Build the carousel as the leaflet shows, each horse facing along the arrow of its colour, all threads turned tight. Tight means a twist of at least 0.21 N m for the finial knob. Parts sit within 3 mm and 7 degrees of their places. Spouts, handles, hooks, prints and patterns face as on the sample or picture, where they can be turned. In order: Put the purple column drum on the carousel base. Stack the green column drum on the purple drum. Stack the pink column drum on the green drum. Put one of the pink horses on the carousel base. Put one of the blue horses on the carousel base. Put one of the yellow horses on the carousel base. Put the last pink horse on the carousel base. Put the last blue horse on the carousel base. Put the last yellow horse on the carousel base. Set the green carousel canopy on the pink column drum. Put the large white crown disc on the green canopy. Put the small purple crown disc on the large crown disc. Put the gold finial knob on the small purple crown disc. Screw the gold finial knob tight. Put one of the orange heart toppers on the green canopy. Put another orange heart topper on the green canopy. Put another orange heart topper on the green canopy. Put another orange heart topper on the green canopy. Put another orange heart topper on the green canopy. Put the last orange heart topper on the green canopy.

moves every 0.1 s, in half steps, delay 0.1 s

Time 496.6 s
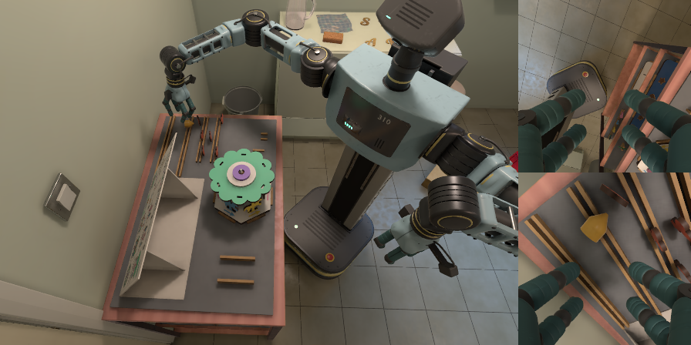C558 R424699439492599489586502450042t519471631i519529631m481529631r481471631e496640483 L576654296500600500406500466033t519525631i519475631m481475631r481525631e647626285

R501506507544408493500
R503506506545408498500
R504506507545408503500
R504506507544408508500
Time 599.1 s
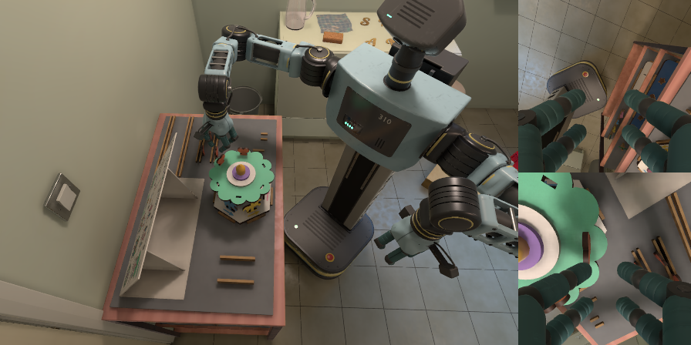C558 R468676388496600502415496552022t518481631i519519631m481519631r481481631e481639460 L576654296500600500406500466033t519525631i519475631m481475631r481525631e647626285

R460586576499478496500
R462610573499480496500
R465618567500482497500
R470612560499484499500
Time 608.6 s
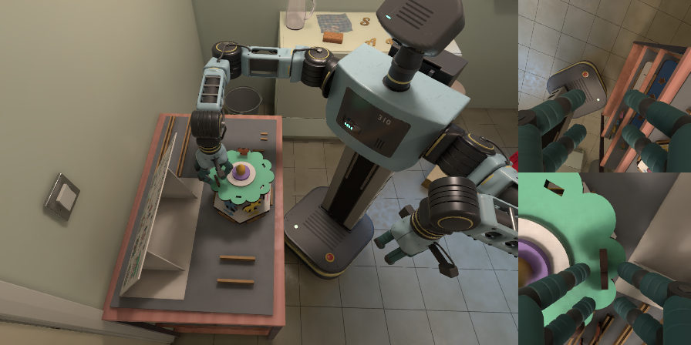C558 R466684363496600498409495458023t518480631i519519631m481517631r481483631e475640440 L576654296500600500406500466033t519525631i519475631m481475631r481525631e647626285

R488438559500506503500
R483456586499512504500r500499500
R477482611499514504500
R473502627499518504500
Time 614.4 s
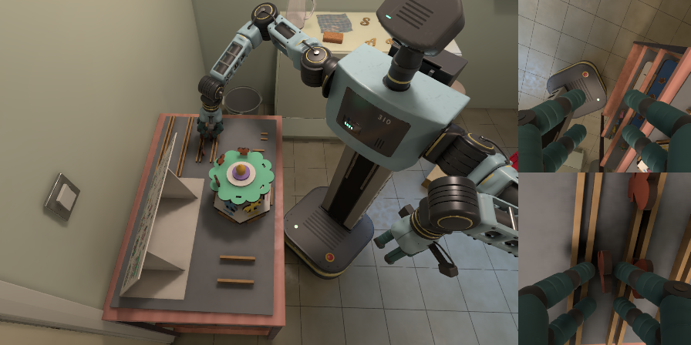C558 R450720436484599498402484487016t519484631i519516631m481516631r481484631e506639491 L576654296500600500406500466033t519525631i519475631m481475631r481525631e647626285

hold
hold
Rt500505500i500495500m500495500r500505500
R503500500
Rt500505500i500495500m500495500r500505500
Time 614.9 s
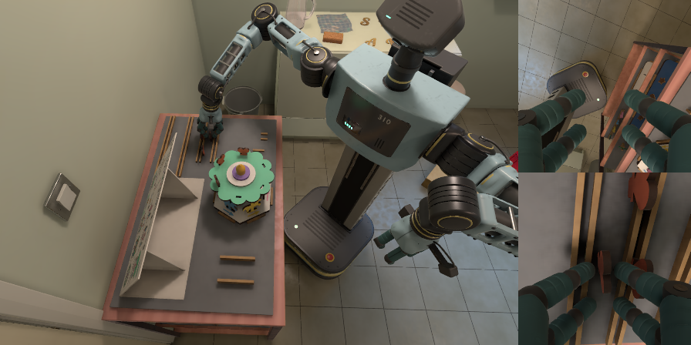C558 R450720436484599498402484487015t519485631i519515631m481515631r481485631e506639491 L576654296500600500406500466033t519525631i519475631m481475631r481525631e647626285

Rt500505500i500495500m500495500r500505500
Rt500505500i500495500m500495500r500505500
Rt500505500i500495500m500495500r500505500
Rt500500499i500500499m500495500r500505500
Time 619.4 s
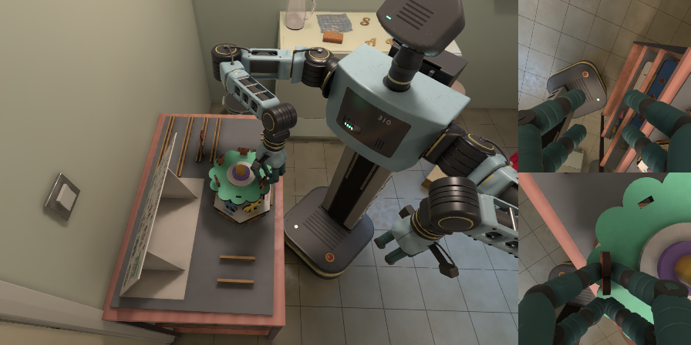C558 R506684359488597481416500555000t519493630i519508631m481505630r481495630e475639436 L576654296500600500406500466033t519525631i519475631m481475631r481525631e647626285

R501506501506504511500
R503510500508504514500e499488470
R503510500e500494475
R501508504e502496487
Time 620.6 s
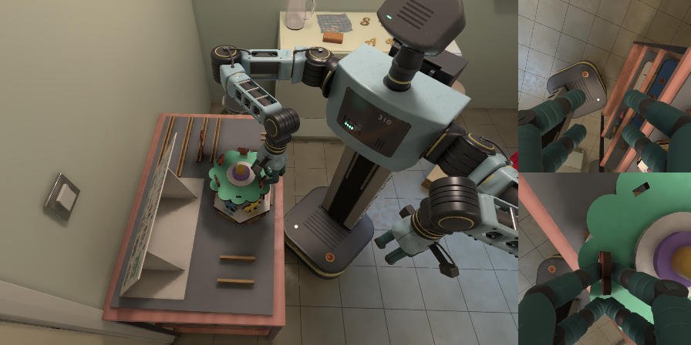C558 R505686361486599493417492556000t519493630i519508631m481505630r481495630e475638432 L577654296500600500406500466033t519525631i519475631m481475631r481525631e647626285

R497506494519500487500
R500508497510500493500
R501506501
hold
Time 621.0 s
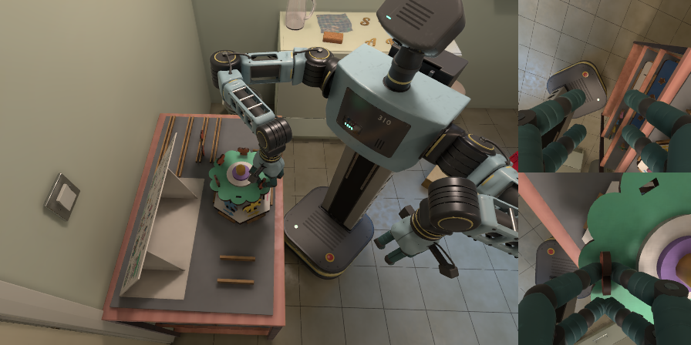C558 R505687360493600504417492555000t519493630i519508631m481505630r481495630e475639427 L576654296500600500406500466033t519525631i519475631m481475631r481525631e647626285

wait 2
Rt500512495i500479489m500482490r500518490
R500500503t500499500i500499500m500501500r500501500
Rt500498500i500502500m500502500r500498500
Rt500496500i500504500m500504500r500496500
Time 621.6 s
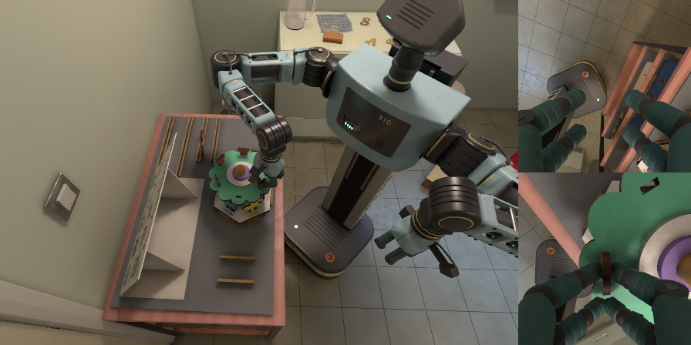C558 R505687360493600504417492555002t519492630i519510631m481506630r481494630e475639426 L576654296500600500406500466033t519525631i519475631m481475631r481525631e647626285

Rt500490500i500509500m500510500r500489500
R500496503t500489500i500510499m500510500r500489500
R501482501t500493501i500507500m500509501
R500464503i500503500r500495501
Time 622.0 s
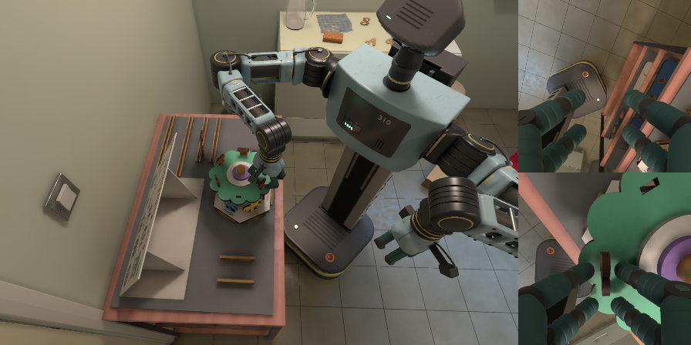C558 R505687360493600504417492555020t519482630i519518631m481515630r481485630e475639426 L576654296500600500406500466033t519525631i519475631m481475631r481525631e647626285

R496438507
R488420517
R470420538500498500500m500501500r500499500
R450434557499496499500
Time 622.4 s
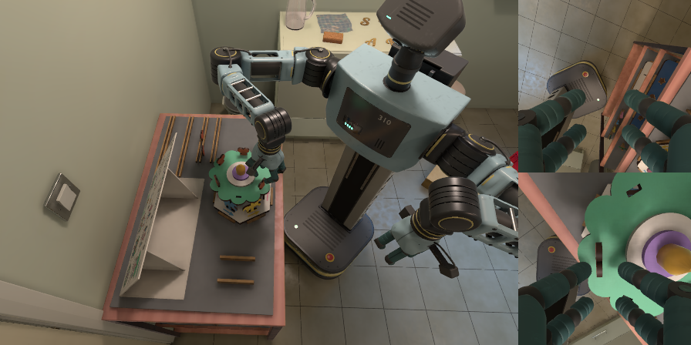C558 R504677361493600504417492555023t519481631i519520631m481518631r481481631e476636427 L576654295500600500406500466033t519525631i519475631m481475631r481525631e647626285

R428456581499492499500
R411476598500492497500
R403496609500490497500
R400514612500490497500
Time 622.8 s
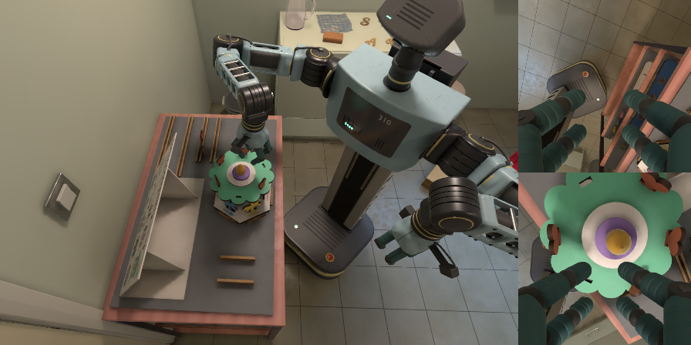C558 R492670374494600503415494551023t519481631i519520631m481519631r481481631e476634441 L576654296500600500406500466033t519525631i519475631m481475631r481525631e647626285

R401534611500488497500
R403550609500488497500
R403566609500488497500
R403576609499488499500
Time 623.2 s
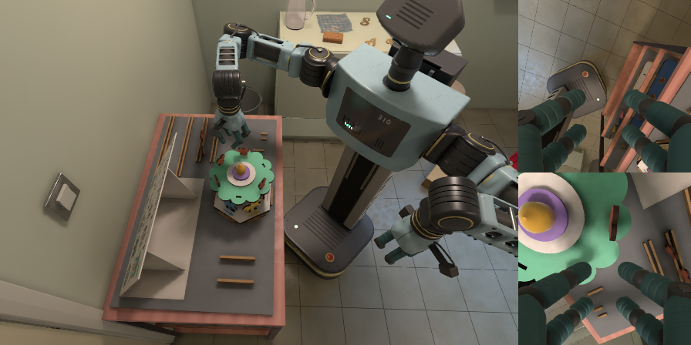C558 R476675391497600501411497546023t519481631i519520631m481519631r481481631e482638462 L576654296500600500406500466033t519525631i519475631m481475631r481525631e647626285

R401582611499488499500
R401586611500488500500
R401586611500490500500
R403586609500490500500
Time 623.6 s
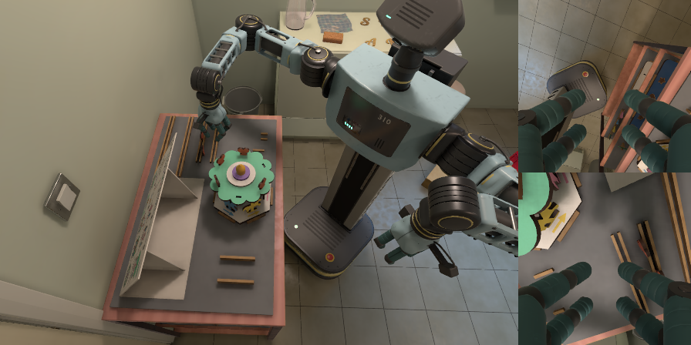C558 R460689408499600500408499540023t519481631i519520631m481519631r481481631e491640477 L576654296500600500406500466033t519525631i519475631m481475631r481525631e647626285

R408582604500490500500
R417576595500492500500
R434560576500494500500
R454544556501496501500
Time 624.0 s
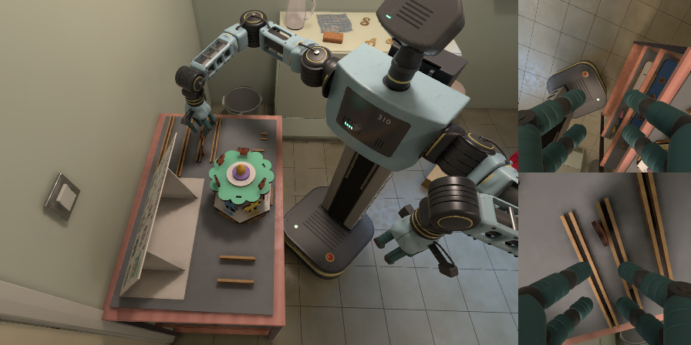C558 R446701424500600499407500536022t519481631i519520631m481519631r481481631e495640482 L576654296500600500406500466033t519525631i519475631m481475631r481525631e647626285

R474526534
hold
hold
hold
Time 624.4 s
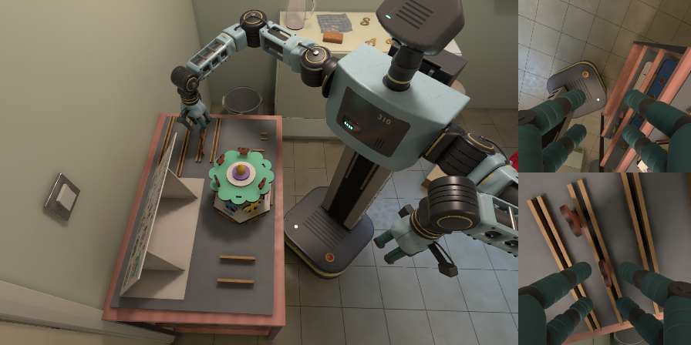C558 R441706430500600500406500534022t519481631i519520631m481519631r481481631e496640482 L576654296500600500406500466033t519525631i519475631m481475631r481525631e647626285

hold
hold
hold
R501498499
R503498497
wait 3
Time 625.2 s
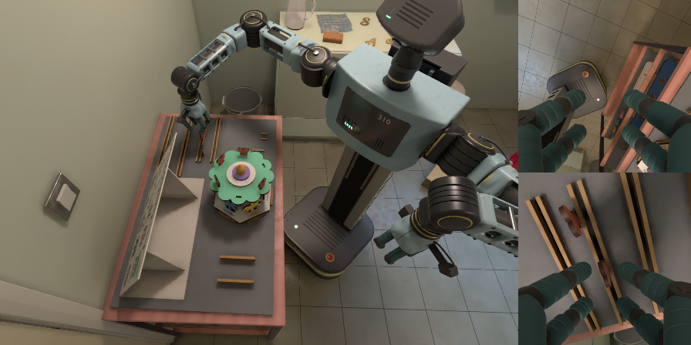C558 R441706429500600500406500534022t519481631i519520631m481519631r481481631e496640482 L576654296500600500406500466033t519525631i519475631m481475631r481525631e647626285

R504504510500490500500
R505510520500478500500
R508520534500462500500
R509530544500450500500
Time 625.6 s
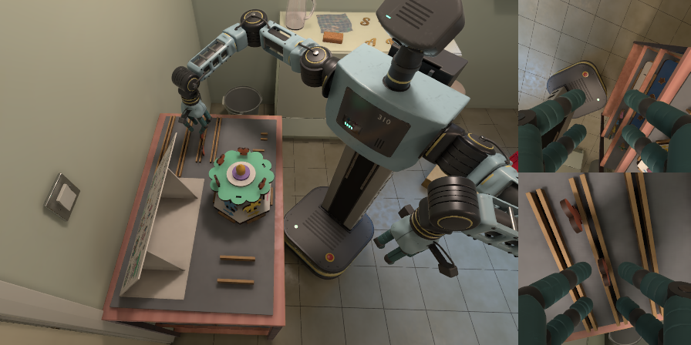C558 R441707431500600500404500528022t519481631i519520631m481519631r481481631e496640483 L576654296500600500406500466033t519525631i519475631m481475631r481525631e647626285

R509548538500454500500
R507560527500468500500
R504560516500482500500
R503548506
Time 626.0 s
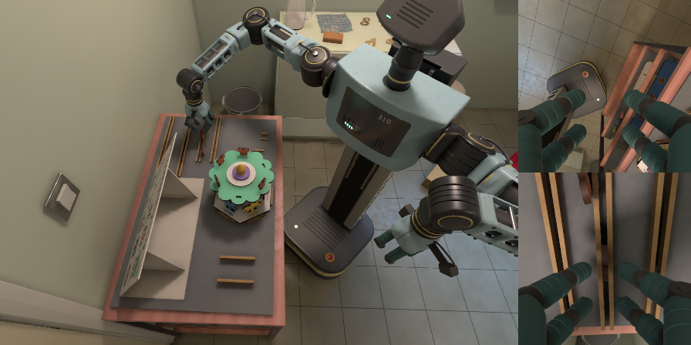C558 R442715437500600500400500505022t519481631i519520631m481519631r481481631e499639485 L576654296500600500406500466033t519525631i519475631m481475631r481525631e647626285

R503530503
hold
hold
hold
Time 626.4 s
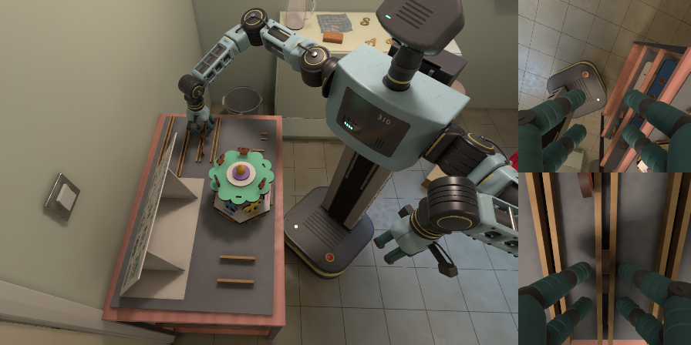C558 R442720437500600500400500503022t519481631i519520631m481519631r481481631e498640484 L576654296500600500406500466033t519525631i519475631m481475631r481525631e647626285

hold
Rt500506500i500495500m500495500r500505500
R501500499
Rt500506500i500495500m500495500r500505500
R503500500t500506500i500495500m500495500r500505500
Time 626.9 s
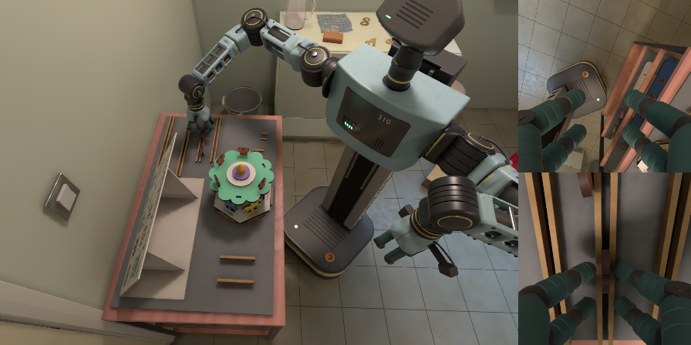C558 R442720437500600500400500503014t519486631i519516631m481515631r481484631e498640484 L576654296500600500406500466033t519525631i519475631m481475631r481525631e647626285

Rt500506500i500495500m500495500r500505500
Rt500506500i500495500m500495500r500505500
Rt500506500i500495500m500495500r500505500
Rt500501500i500499500m500495500r500505500
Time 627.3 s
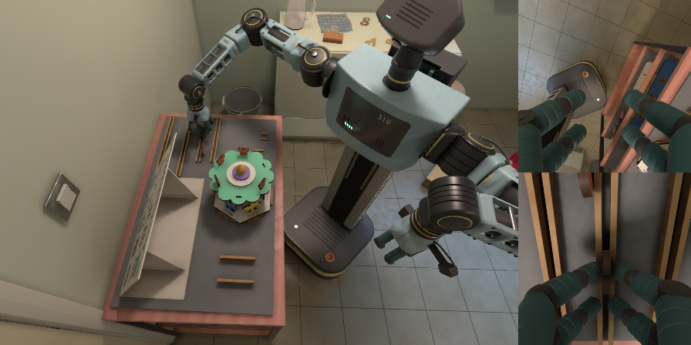C558 R442720437500600500400500503004t519492632i519512631m481510631r481490631e498640484 L576654296500600500406500466033t519525631i519475631m481475631r481525631e647626285

Rt500500499i500500499m500495500r500505500
Rt500507497i500491496m500494497r500506497
Rt500517492i500477489m500480489r500519489
R501496501t500525486i500465479m500469478r500531478
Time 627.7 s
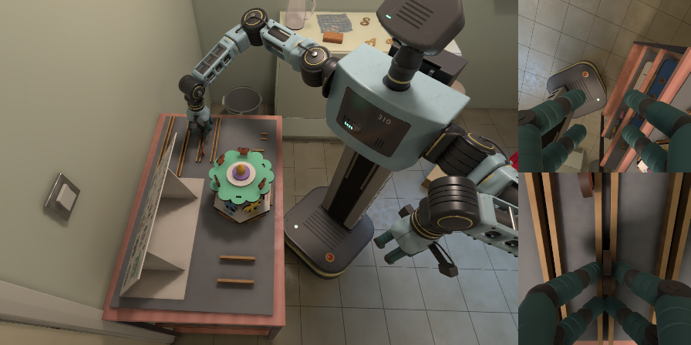C558 R442720437500600500400500503002t519493631i519511631m481506631r481493631e498640484 L576654296500600500406500466033t519525631i519475631m481475631r481525631e647626285

R501480501t500526484i500462474m500467475r500533475
R503460497500502500500t500525484
R512436483499508501500
R523420461497516500500
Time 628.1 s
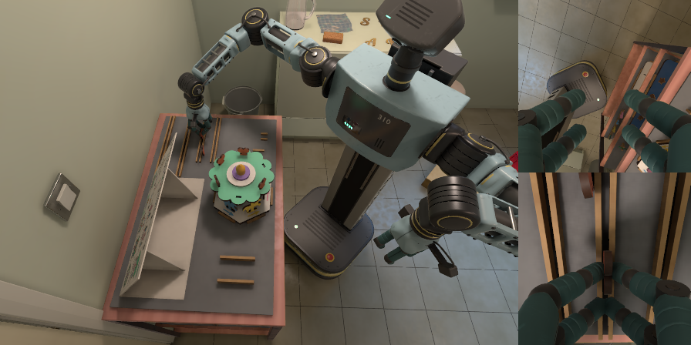C558 R442717437500600500400500504000t519495631i519510631m481505630r481495630e498640485 L576654296500600500406500466033t519525631i519475631m481475631r481525631e647626285

R538410433496528501500
R551408409494538500500
R559406392493550501500
R566406382493558501500
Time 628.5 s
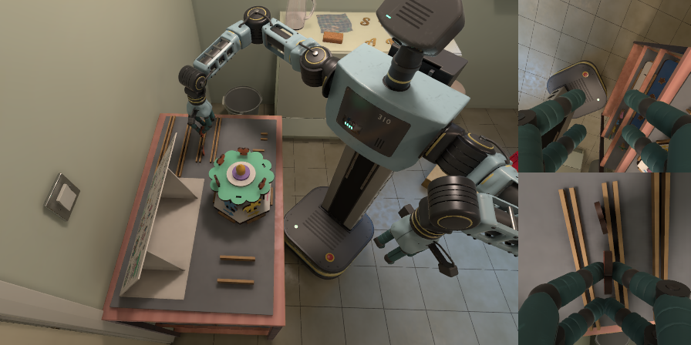C558 R448703426499600498402499519000t519495631i519510631m481505630r481495630e499639485 L576654296500600500406500466033t519525631i519475631m481475631r481525631e647626285

R568404378491564503500
R569402376490566504500
R569402376490568504500
R569404376490570504500
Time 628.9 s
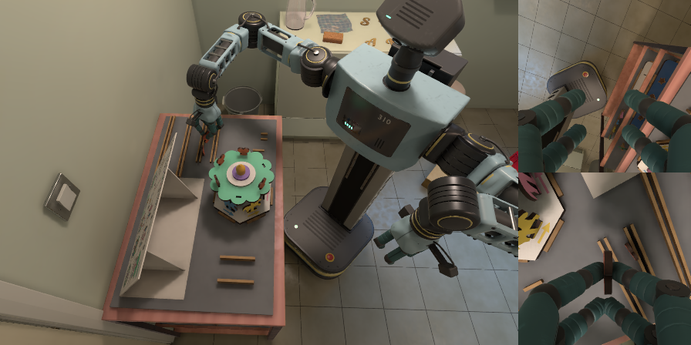C558 R458687406495600494414499552000t519495631i519510631m481505630r481495630e493640480 L576654296500600500406500466033t519525631i519475631m481475631r481525631e647626285

R568412378490572504500e436496403 Le500500500
R568420378491572506500
R569438376493572507500
R571456372493572510500
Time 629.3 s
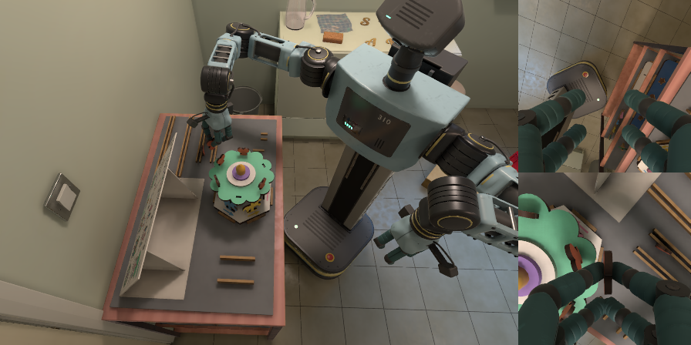C558 R468673386489599493441500581000t519495631i519510631m481505630r481495630e483640466 L576654296500600500406500466033t519525631i519475631m481475631r481525631e647626285

R574472366493574510500e461478345
R577486364496572510500e476458338
R572504371496566510500e492452349
R565522383497558508500e504462361
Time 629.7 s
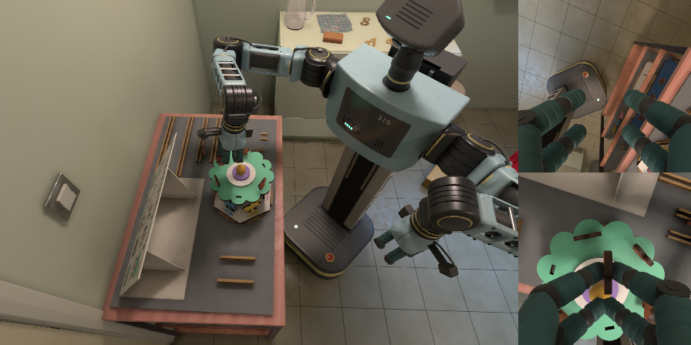C558 R480669364482598497477499597000t519495631i519510631m481505630r481495630e476636442 L576654296500600500406500466033t519525631i519475631m481475631r481525631e647626285

R555550404496546507500e510488387
R542570426497534506500e510516412
R527574454497520503500e508524442
R514566475
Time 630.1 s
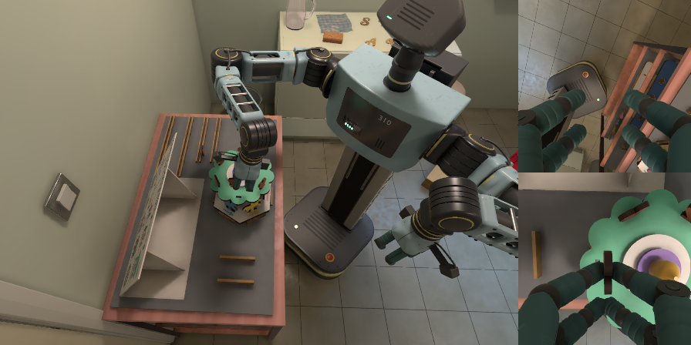C558 R488677349477597501502499600000t519495631i519510631m481505630r481495630e477633422 L577654295500600500406500466033t519525631i519475631m481475631r481525631e647626285

R506544492497504500500
hold
R501508501
hold
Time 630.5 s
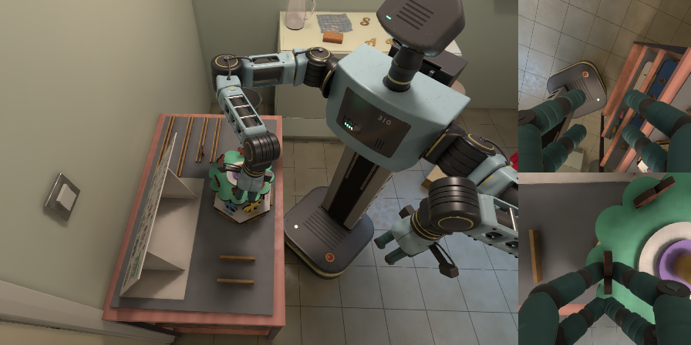C558 R489684346477597501505500600000t519495631i519510631m481505630r481495630e477636418 L576654296500600500406500466033t519525631i519475631m481475631r481525631e647626285

hold
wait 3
R500500506
hold
R499500504
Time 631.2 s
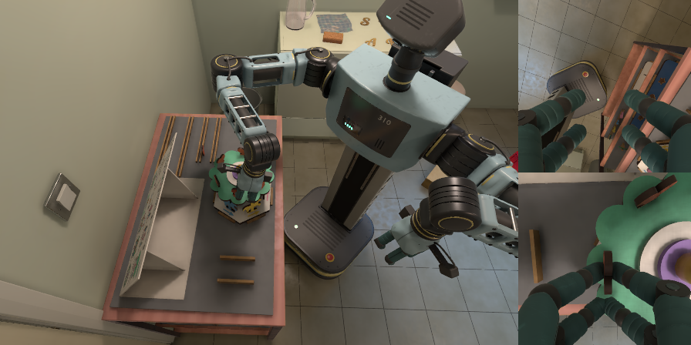C558 R489684346477597501505500600000t519495631i519510631m481505630r481495630e477636418 L576654296500600500406500466033t519525631i519475631m481475631r481525631e647626285

hold
R500498503
hold
Rt500524485i500463473
R501502501503500500500
R501506499506500500500
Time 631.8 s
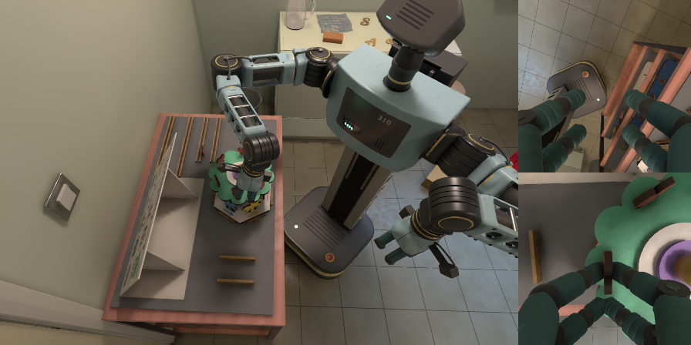C558 R489684347477597501505500600000t519495631i519510631m481505630r481495630e477636419 L576654296500600500406500466033t519525631i519475631m481475631r481525631e647626285

R500508497508500500500
R500508497
R503508500
R507504504
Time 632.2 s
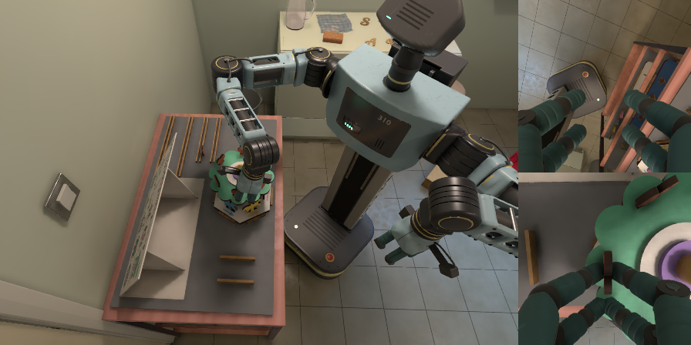C558 R489685346477597504505497600000t519495631i519510631m481505630r481495630e477636416 L576654296500600500406500466033t519525631i519475631m481475631r481525631e647626285

R511502509
R513502510
R513502510500502497500
R506500506499502484500
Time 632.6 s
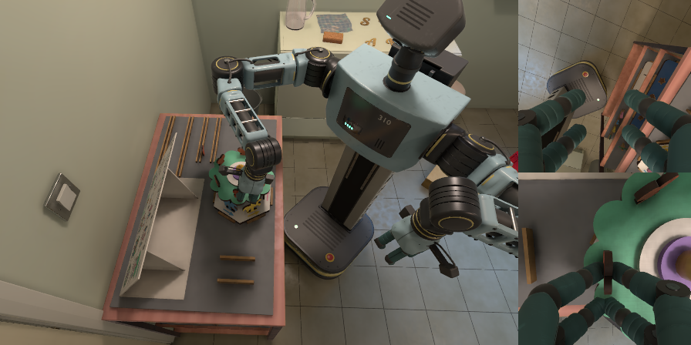C558 R490686346477597505505496600000t519495631i519510631m481505630r481495630e477636416 L576654296500600500406500466033t519525631i519475631m481475631r481525631e647626285

R496498504498500472500
R489498503498500463500
R486500503496500465500
R490504501497500475500
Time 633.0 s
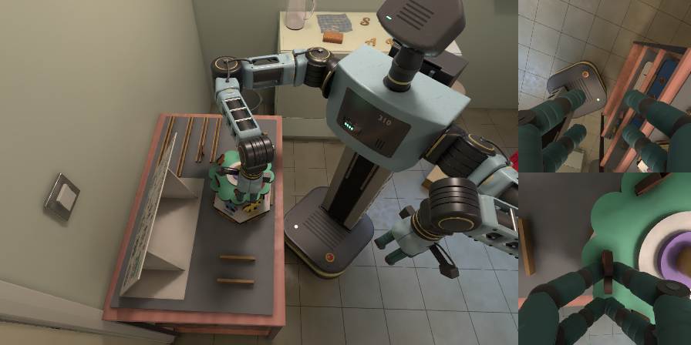C558 R490686347489599504505496600000t519495631i519510631m481505630r481495630e477638419 L576654295500600500406500466033t519525631i519475631m481475631r481525631e647626285

R496508501
R499508501
hold
hold
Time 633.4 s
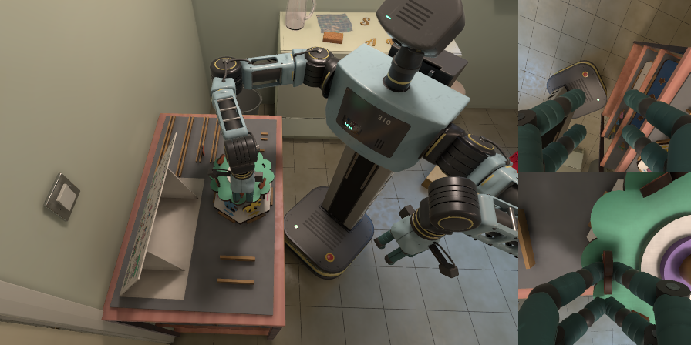C558 R489687347500600503505497600000t519495631i519510631m481505630r481495630e476640420 L576654296500600500406500466033t519525631i519475631m481475631r481525631e647626285

hold
R501500501t500519489i500468480m500473482r500527482
Rt500508496i500487494m500489494r500511494
Rt500499500i500501500m500501500r500499500
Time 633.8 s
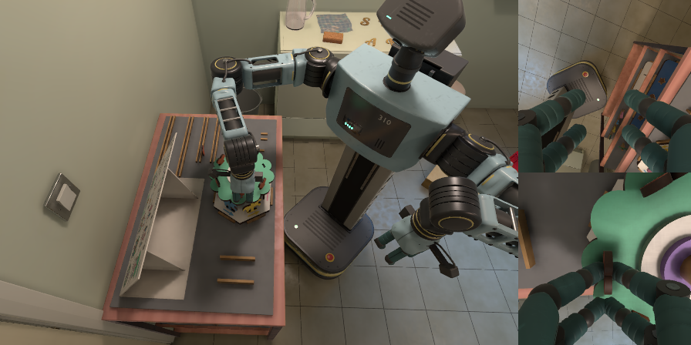C558 R489687347500600503505497600000t519495631i519510631m481505630r481495630e476640420 L576654296500600500406500466033t519525631i519475631m481475631r481525631e647626285

Rt500497500i500503500m500503500r500497500
R500498503t500495500i500505500m500505500r500495500
R500496503t500487499i500511499m500511500r500490500
R500482503t500488500r500490501
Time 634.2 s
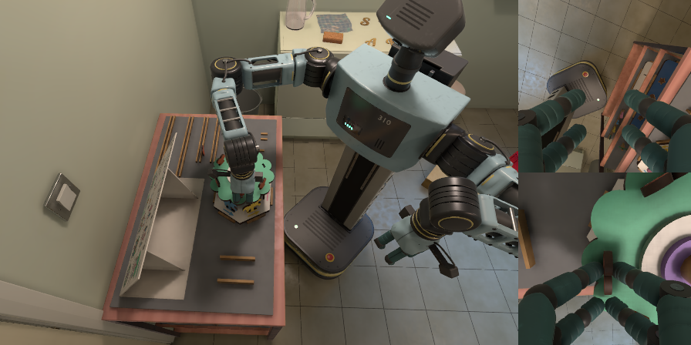C558 R489687347500600503505497600008t519491631i519514631m481509630r481491630e476640420 L576654296500600500406500466033t519525631i519475631m481475631r481525631e647626285

R500464506t500492500i500504500m500508501r500492501
R496438513500504500500i500499500m500505500
R486420525500508500500r500497500
R470420549500518500500
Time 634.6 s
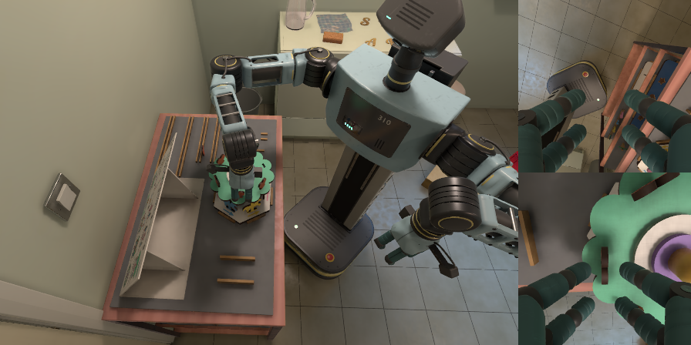C558 R489680347500600503506497600023t519481631i519520631m481518631r481482631e476638420 L576654296500600500406500466033t519525631i519475631m481475631r481525631e647626285

R451432573500530500500r500499500
R435454600500542500500
R425476615500552500500
R418498625499560501500
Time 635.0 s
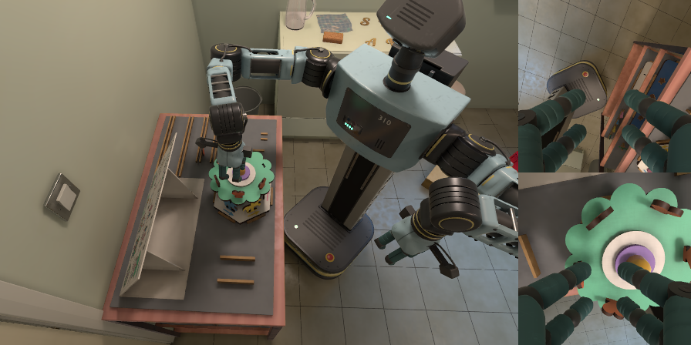C558 R481670359501600502523498597022t519481631i519519631m481519631r481481631e475634430 L576654295500600500406500466033t519525631i519475631m481475631r481525631e647626285

R414514629499564501500
R415534628499566501500
R419550624501564501500
R425570615501562501500
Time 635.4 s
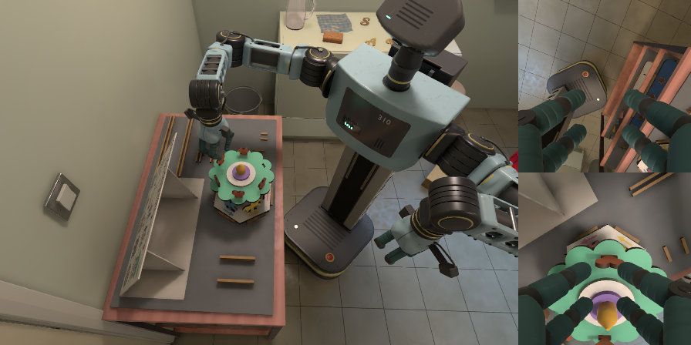C558 R467673379501600500555499584022t519481631i519519631m481519631r481481631e477637450 L576654296500600500406500466033t519525631i519475631m481475631r481525631e647626285

R431588610501556501500
R432602605500552503500
R434608604500550503500
R437606598500544503500
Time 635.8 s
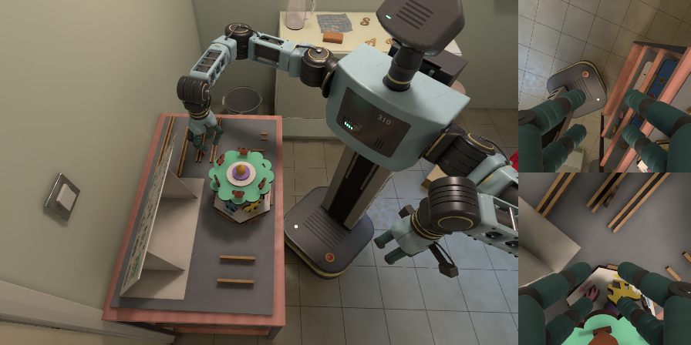C558 R455687396501600500578499562022t519481631i519519631m481519631r481481631e483640465 L576654296500600500406500466033t519525631i519475631m481475631r481525631e647626285

R444598588500538503500
R455578572500528503500
R470558552500520503500
R483534531
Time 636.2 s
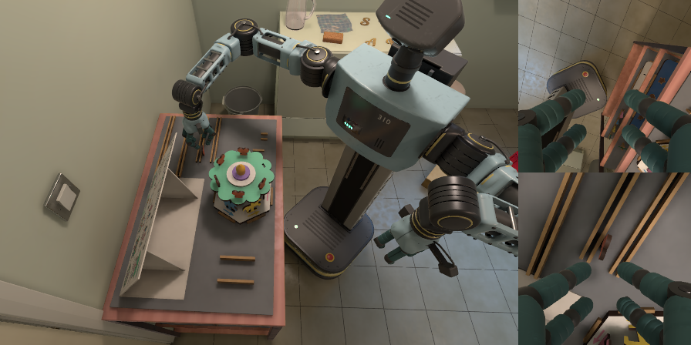C558 R446702410500600500589500545022t519481631i519519631m481519631r481481631e488642473 L576654296500600500406500466033t519525631i519475631m481475631r481525631e647626285

hold
hold
hold
hold
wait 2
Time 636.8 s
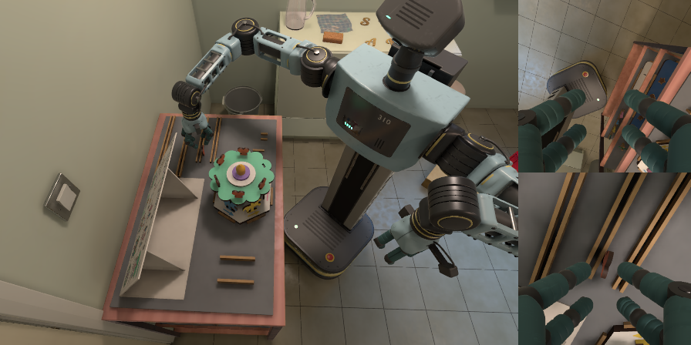C558 R445706412500600500591500542022t519481631i519519631m481519631r481481631e489642475 L576654296500600500406500466033t519525631i519475631m481475631r481525631e647626285

R503498500
R504498499
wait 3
R503502497500510500500
R503510492500520500500
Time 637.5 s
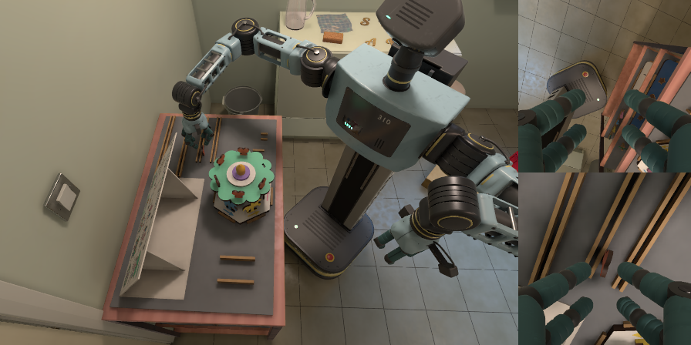C558 R445706412500600500591500542022t519481631i519519631m481519631r481481631e489642475 L576654296500600500406500466033t519525631i519475631m481475631r481525631e647626285

R506522483500538500500
R507534476500550500500
R507550479500546500500
R506562486500532500500
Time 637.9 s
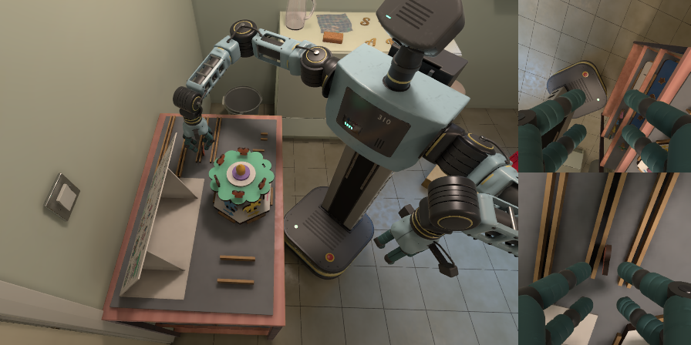C558 R445709409500600500597500522022t519481631i519519631m481519631r481481631e488643473 L576654296500600500406500466033t519525631i519475631m481475631r481525631e647626285

R504558493500518500500
R504548499
R503530500
hold
